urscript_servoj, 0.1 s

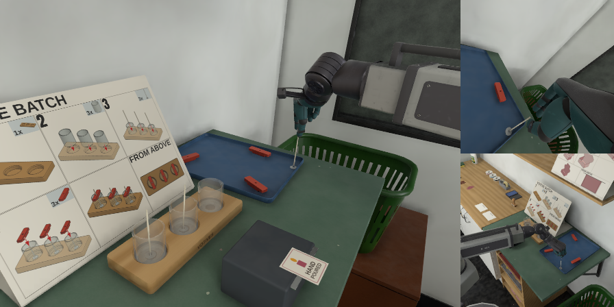R joints 38 90 48 -38 -58 54, 494 -471 130, 0 -19 -98, 15 -97 19, 14, tips 14 27 122, 16 59 122, 4 53 121, -9 31 78, -18 32 70. Torso joints 709. Camera 544 349 426, 15 -89 -43, -98 -19 5
servoj([0.6691, 1.5660, 0.048, -0.6626, -1.0138, 0.9355])
rq_move(216)
set_thumb([0.014, 0.027, 0.122])
set_index([0.016, 0.059, 0.122])
set_middle([0.004, 0.053, 0.121])
set_ring([-0.009, 0.031, 0.078])
set_little([-0.018, 0.032, 0.070])
set_torso([0.709])

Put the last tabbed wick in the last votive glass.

servoj([0.6706, 1.5330, 0.051, -0.6747, -0.9865, 0.9585])
rq_move(215)
set_middle([0.004, 0.053, 0.122])
set_little([-0.017, 0.032, 0.070])
